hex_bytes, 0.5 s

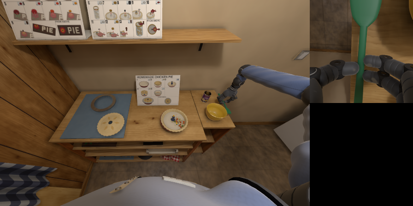R 676 789 692, 0 100 0, -100 0 -1, 6, tips 0 -16 158, 15 13 160, -15 13 159. Base. Head 0 49. Camera 836, 0 75 66, 100 1 0

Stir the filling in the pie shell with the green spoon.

9F397424E800800800FFF800800800800800800800800800800800800800800
